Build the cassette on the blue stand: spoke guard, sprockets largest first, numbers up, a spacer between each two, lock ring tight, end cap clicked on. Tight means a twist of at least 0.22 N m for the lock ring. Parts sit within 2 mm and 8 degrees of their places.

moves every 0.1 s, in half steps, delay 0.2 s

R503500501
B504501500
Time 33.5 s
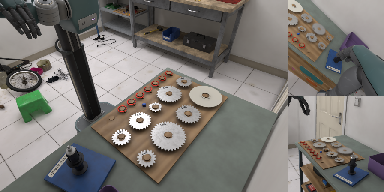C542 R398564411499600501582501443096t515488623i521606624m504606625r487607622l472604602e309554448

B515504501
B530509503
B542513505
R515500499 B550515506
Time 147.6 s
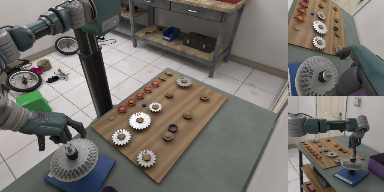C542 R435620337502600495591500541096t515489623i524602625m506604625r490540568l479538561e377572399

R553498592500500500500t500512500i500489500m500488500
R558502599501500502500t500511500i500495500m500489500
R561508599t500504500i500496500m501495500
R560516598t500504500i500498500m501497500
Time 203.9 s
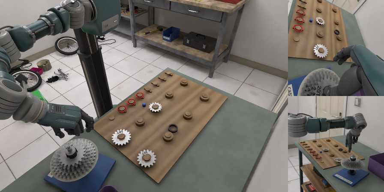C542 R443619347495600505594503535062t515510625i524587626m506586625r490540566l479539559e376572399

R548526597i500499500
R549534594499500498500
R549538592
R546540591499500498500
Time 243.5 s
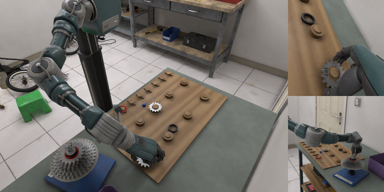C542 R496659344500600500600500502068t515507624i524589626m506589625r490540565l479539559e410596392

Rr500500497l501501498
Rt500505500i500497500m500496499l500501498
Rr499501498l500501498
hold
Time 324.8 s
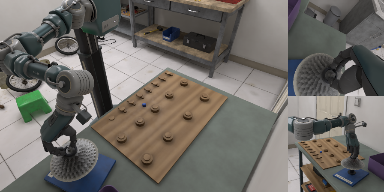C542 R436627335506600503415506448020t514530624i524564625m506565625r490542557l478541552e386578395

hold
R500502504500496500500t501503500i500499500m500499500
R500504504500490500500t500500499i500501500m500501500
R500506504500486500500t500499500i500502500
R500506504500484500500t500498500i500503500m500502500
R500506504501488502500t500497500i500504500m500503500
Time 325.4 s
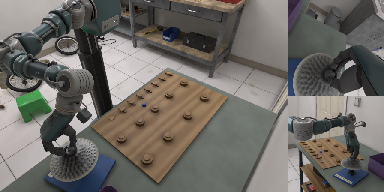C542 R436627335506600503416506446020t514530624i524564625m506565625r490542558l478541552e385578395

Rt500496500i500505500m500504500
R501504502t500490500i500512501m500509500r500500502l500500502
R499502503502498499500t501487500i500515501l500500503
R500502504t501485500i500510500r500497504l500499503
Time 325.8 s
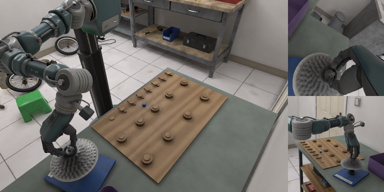C542 R436627336505600503421505439023t514528624i524565624m506568625r490542558l478541552e384577396

Rt501492500i500502500r500497504l500500503
R500498504t500499500i500498500r500498504
R499498503497474499500t500503500l500500502
R499498503494430496500r500501503l501498503
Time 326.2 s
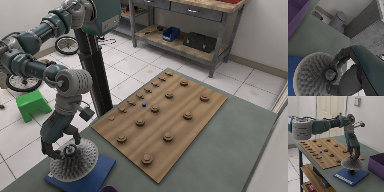C542 R436628336505600504421506438048t515514624i524578625m506576625r490540562l478540556e383577396

R497496504491400495500
R497496504493392495500l501500501
R499496503494394496500l500500501
R501498502494398496500
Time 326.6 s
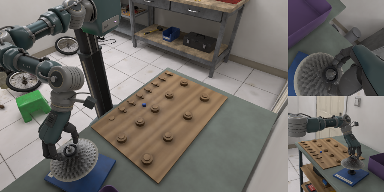C542 R436628335505600503453505412045t515517624i524577625m506576625r490540566l479539559e374571401

R502498504493406495500
R501498502493418495500e475486523
R501496502495428494500
R500496500496432495500
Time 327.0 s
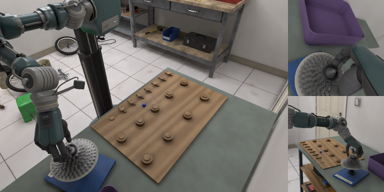C542 R436628336504600504524503403045t515517624i524577625m506576625r490540566l478539560e363560409

R498496501494432496500
R501498502494430496500
R502498504494430496500
R502498504494422496500
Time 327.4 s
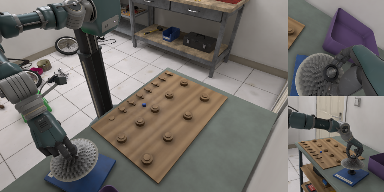C542 R435628336505600504568500427045t515517624i524577625m506576625r490540566l478539560e361561410

R502496504494414496500
R504496503494404496500
R502498504494396496500
R502498504494414496500
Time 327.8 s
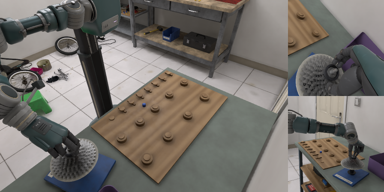C542 R435628336505600504596496473045t515517624i524576625m506576625r490540566l478539560e366567406

R502498504496456497500
hold
R496498506
hold
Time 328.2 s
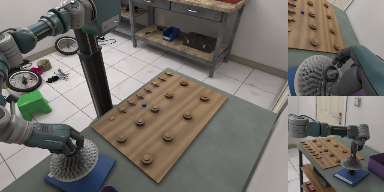C542 R436628335506600504596493529045t515517624i524576625m506576625r490540566l478539560e379574398

R500502504
R499508503
R497508504
hold
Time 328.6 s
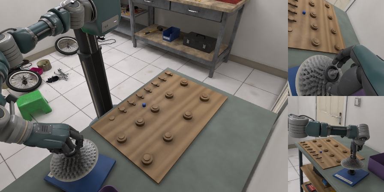C542 R436628336506600504596493529045t515517624i524576625m506576625r490540566l478539560e379574398

hold
hold
R500500504t500504500i500495500
R500502504
Rt500504500i501500500
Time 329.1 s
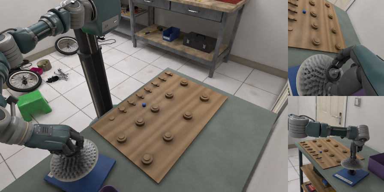C542 R436629336506600504596493529045t515517624i524576625m506576625r490540566l478539560e379574398

R497504504t500503501i500501500
Rt500503501
Rt500501500i499497500m500499500l501500499
Rt500502499i499495499m500496499r500500497l501500497
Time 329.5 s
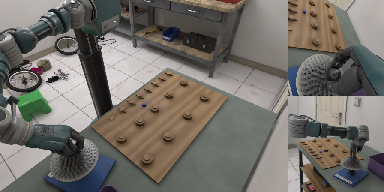C542 R436630336506600504596493529040t515521624i524576625m506577625r490540566l478539560e379574398

hold
Rt500504499i500495499m500496499r500500497l500500497
Rr500500497l500500498
Ri500496500m500497500r500500497l500500498
Rr500501498l500501498
Rr499501498
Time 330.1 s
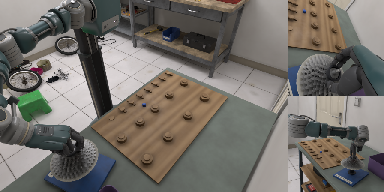C542 R436630336505600504596494529039t515521624i524575625m506576625r490540562l479539556e379574398

Rl500501499
Rr500501499
R499500503r500501499
hold
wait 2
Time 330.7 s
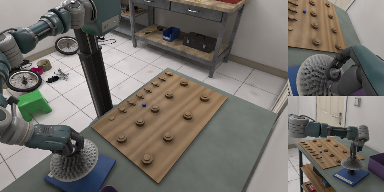C542 R436630336506600504596494529039t515521624i524575626m506576625r490542559l478540554e379574398

hold
hold
hold
R497498504
Rt501505499
hold
Rm500496499
Rt501504500
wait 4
Rt501506499i499495499m500496499
R499500503501520502500t502517496i499489498m500491498r500500501
R499500503504548503500t503530490i498483496m500484495r500500499
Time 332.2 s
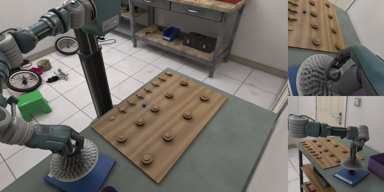C542 R436630336506600504596494529039t515522624i524575626m506576625r490542559l478540554e379574398

R497500504504564503500t505536486i498480495m499481494r500501498l500501499
R497500504504568503500t509536487i497481495l500501498
R497502499505570502500t514537486i496481495m498479493r500501498
R499498503499486498500t518536486l500500498
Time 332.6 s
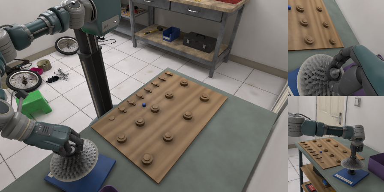C542 R436630336505600504600495508036t510523624i525573625m507575625r490542559l478541554e372571402

Rt521536486
R500498504499478498500
Ri497479494m500483494
hold
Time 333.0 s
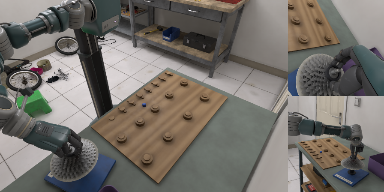C542 R436630335505600504600495498035t509523624i524573625m505573625r490543557l478541551e371570402

Rt516532488i497481495m501486495r500501499
R498498510502500499500t512521494i498488497m501491497r500500499
R498498510502494499500t504506499i499496499m500497499r500499500
R498496510502488499500t500499500i500501500m499500500r500500501
R500494509501486497500t500498500m500501500
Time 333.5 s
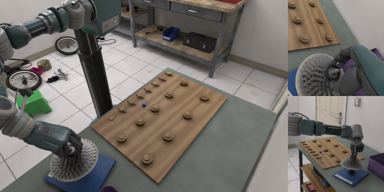C542 R436630335504600503600496498035t510523624i524574626m505574625r490543556l478541551e371570402

R499494507501486497500t500497500i500501500m500501500
R500496504500490500500t500497500i500502500m500501500
R501498502t501493500i500505500m500504500r500499501l500499501
Rt503494500i500503500m501505500r500498504l501499503
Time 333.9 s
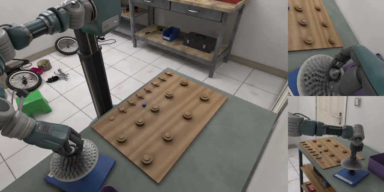C542 R436629336505600504600495506039t510522624i524575626m505576625r490543557l478541551e373571401

Rt504497501i499500500m502504500r500500504l501498504
Ri500497500m501500500r500499505l501499505
Rt502501500m501497500r500500503
Rm500495500l500500502
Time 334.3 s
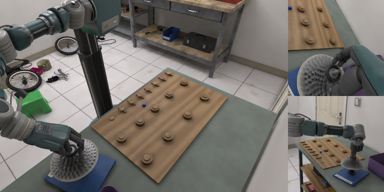C542 R436629336504600504599496509049t512516624i524579626m505581625r490542559l478540553e374572401

Rt501501500r500500502l500500502
Rm500498500
Rl500500502
Rr500499501
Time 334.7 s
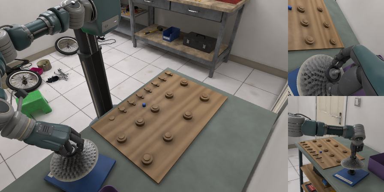C542 R436629336504600505599496509045t514517624i524576626m506577625r490541564l478539558e374572401

hold
Rr500499501
hold
R500498504499486498500
R500498504497466499500
R502498504497464499500
R502498504499480498500
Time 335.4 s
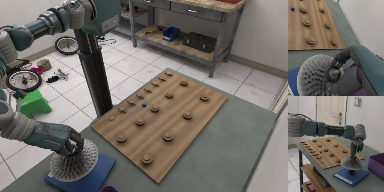C542 R436629336504600505599495513045t514517624i524576626m506577625r490540566l478539559e374572400

hold
hold
hold
hold
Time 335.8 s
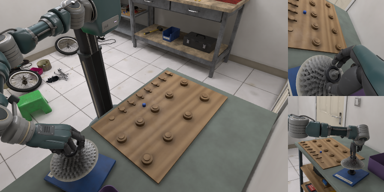C542 R436629336505600505596494529045t514517624i524576626m506577625r490540566l478539559e379574398

R500502500t501504500i499496500m500496500
R499502498t501505500i499494500m500495500
R499502498t500505500i500494500m500498500
R498502501t500505500i500499500m500500499
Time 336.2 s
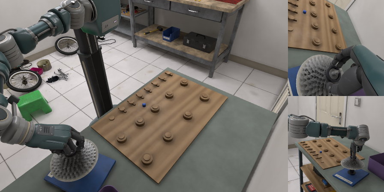C542 R436629336505600505596494529041t515519625i524574626m506575626r490540566l478539559e379574398

Rt500503499i500497499m500497499
Rt500505499i499496499m500495499r500500498l501500498
Ri499495499r500500497
Rm500496499l501500497
Rr500500497
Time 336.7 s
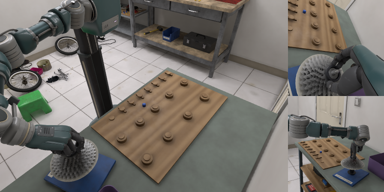C542 R436630335505600505596494529038t515521624i524573626m506575625r490540565l479539558e380575397

Rr500500497l500500498
Rl500501498
Rr499501498
Rt501505499l500501499
Rl500501499
Rr500501499
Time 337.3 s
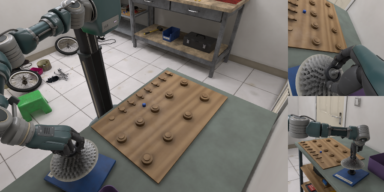C542 R436630335505600505596494529038t515521624i524573625m506574625r491540560l479540555e380575397

hold
hold
R497498504
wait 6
R499496503
hold
hold
Rt500504499
hold
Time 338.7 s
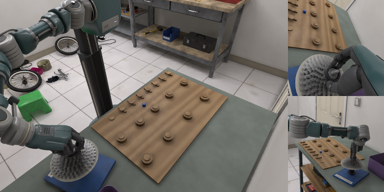C542 R436629335504600505596494529037t516522624i524573625m506574625r490541559l478541554e380575397

hold
R496500502501514502500t500509499i499493499m500494499
R496500502502540504500t500510498m500493498r500500501l500499501
R497502504502560504500t501511498i499492498m500493498
R496502502504568503500t502512498i498491498m500492498
R498502501504568503500t503513497i498491498
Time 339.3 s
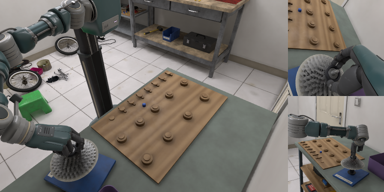C542 R436630335504600505598496517035t515523624i525573626m506574625r490541559l478541554e377573399

R498504501504568503500t503514497i498490498m499491498
R496504502504570503500
R496502500504570505500t503517496i498489498m500491498
R496502500504568505500
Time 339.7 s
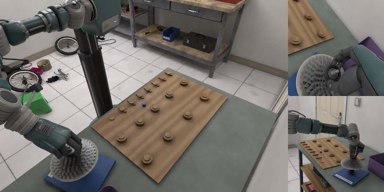C542 R436630336504600505597498476035t515523624i525572625m507573625r490541560l478540555e367567405

R496504500503568505500t503519495i497488497m500490497
R496504502503570505500
R496502502504570505500t502522494i497487497r500500499l501501499
R494504501504568505500
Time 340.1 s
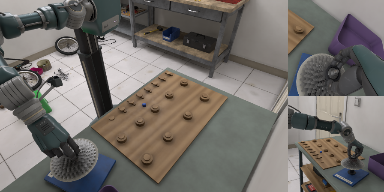C542 R436630336504600505571501429034t516523624i525572625m506572625r490541560l478540555e363560409

R494504501504568505500t503524493m500490497
R494504501503570505500t503525492i497486497m500489497r500501499l500500499
R494504501503570505500t503527492
R494504501504570505500t503528491i497486497r500501499
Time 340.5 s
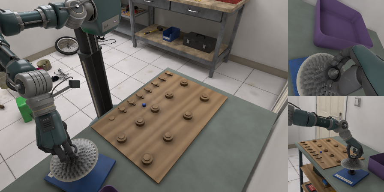C542 R437630336504600505536503407034t516523624i525571625m506572624r490541559l479541554e365558408

R492504502504570505500t503530490i497486497m500489497l500500499
R493504503505570506500r500500499
R493506503507570505500r499500498l500501499
R492506502506570504500t504528491m499490497l500501499
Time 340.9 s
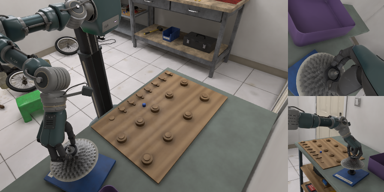C542 R437629335505600504483505402034t515522624i524570625m506571624r490542558l478541553e369564404

R491504504504570505500t505526492i498489497m499491497
R493504503505560506500t504524493i498490498m500493498r500501499
R494504505504542505500t503522494i498491498m500495499
R494504505504530503500t503522494i498492498
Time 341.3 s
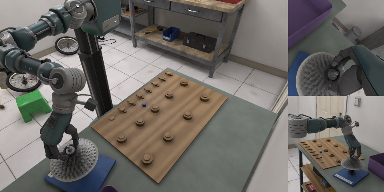C542 R437629335505600504439507421033t516522624i524569625m506570624r489542557l478542551e378575398

R494504505502524504500t503521495
R494502505502524504500m500495499
R494502505504524503500t503523494
R494502505503520501500
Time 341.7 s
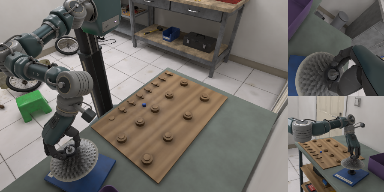C542 R437629335505600505423507437034t515521624i525569625m506570625r490543556l478542551e385581396

Rt504524493m500495498
hold
R494502505501502502500t504525493i498491498m500494498
Rt504525493i498490498m500493498
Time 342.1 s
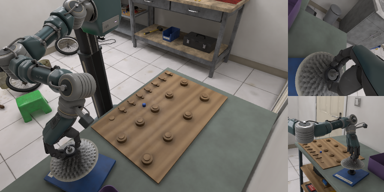C542 R437629335505600505415507448033t515521624i524569625m506570625r490543556l478542551e388583395

R501500502500500500500t501519494m500492497
Rt501523493i498487497m500490497
Ri498486497m500489497
hold
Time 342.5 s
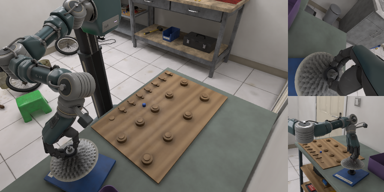C542 R437629335505600505415507448027t516527623i525569625m506569624r490543556l478542551e388583395

R500498504500500500500
hold
Rt503525492
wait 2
R498504505501494502500t501513497i498494498m500495498
R496506506499488503500t500499500i500499500m500499500
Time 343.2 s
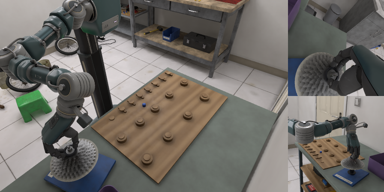C542 R436628335506600505415508449026t515527624i525567625m506568625r490543556l478542551e388583395

R496508506499484503500i500501500m500501500
R498508505501484502500t499498500i500501500m500502500
R500508504501488502500t498497500i500502500m500503500
R500506504t497496500i500502500m500503500
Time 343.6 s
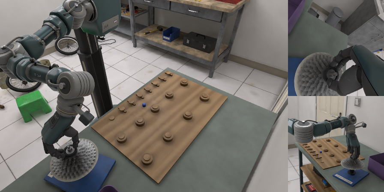C542 R436628335505600505418507443028t517526624i525569626m506568625r490543556l478542551e386582395

Rt497490501i499507500m500507500r500498503l501498502
Rt496489501i499506500m500505500r500499503l500499503
Rt495488501r500498506l501498505
Rt495488501i499501500r500500504l500500504
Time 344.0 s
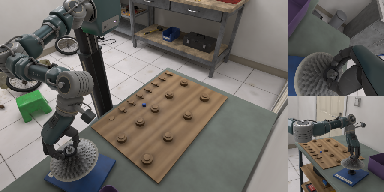C542 R436629335504600505421507439032t518525623i525571626m506572625r490543556l478542551e385581395

R501506506500492500500t495488501r500500502l500500503
R499500503497456499500t499498501r500500502l500500502
R499500503496416495500t502504500r500500502
R499498503493396495500r500500502l501500501
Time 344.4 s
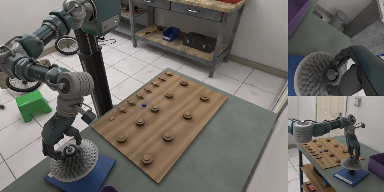C542 R436629335504600506421506438048t514514624i524577626m506576625r490541562l478540557e385581396

R500498504493392495500t502504500i500499500r500500502l501500501
R502498504495394494500m501502502
R502498504497400493500r500499501
R501498502497412493500m501503502r500499501l500499501
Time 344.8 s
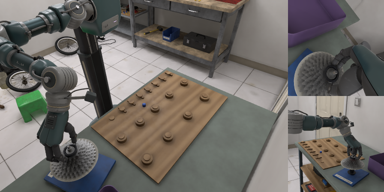C542 R436629335502600505478506403045t515516624i524577626m506575624r490541564l479540558e371566403

R501500502495424494500
R501500502495432494500m500503501e488506508
R501500502495434494500m500503500
R501500502497432495500m500503500
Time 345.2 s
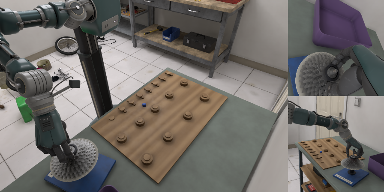C542 R436629336503600505541504409044t515517625i523576626m507575626r490540566l478539560e365556409

R501498502496432497500
R502498504496430495500
R502498504495422494500m500499500
R502496504495412494500
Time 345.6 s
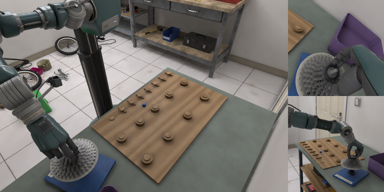C542 R436630335503600505579500438045t515517625i523576626m507578626r490540566l478539560e364560409

R502496504493402495500
R501498502493396495500
R502500504496422495500
R501500506499464498500
